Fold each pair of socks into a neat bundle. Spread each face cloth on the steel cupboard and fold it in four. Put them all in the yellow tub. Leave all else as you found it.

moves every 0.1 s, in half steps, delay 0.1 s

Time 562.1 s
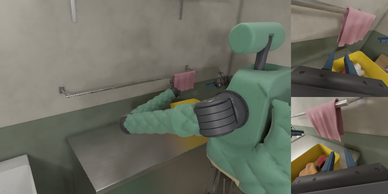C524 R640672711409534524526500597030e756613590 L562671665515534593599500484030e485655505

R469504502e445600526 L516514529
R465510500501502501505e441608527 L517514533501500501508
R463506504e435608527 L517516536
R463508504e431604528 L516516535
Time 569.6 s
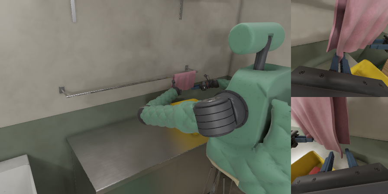C524 R611681719409533525526500596036e736641599 L570681695514534593599501484007e509652525

hold
hold
R506500497500500500482
hold
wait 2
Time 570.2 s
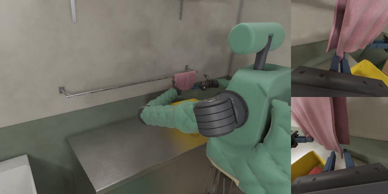C524 R610681719409534524526500597018e736641599 L570681695514534593599501485007e509652525

R506498497500502500482
hold
hold
R504500499
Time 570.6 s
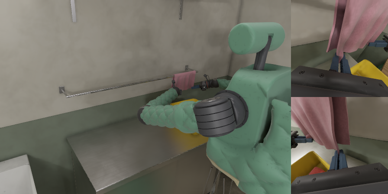C524 R611681719409534525527501596003e736641599 L570681695514534593599501484007e509652525

hold
hold
hold
hold
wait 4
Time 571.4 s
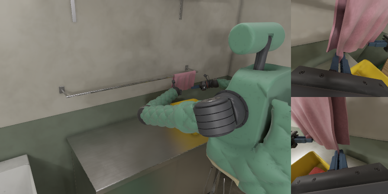C524 R610681719409534525527501596003e736641599 L570681695514534593599501484007e509652525

R510496490497500497500 L509502486496502496500
R515494481492500494500 L516498477490502493500
R524486467485500489500 L523490463482500489500
R532478455478500485500e488470519 L530484447475500485500
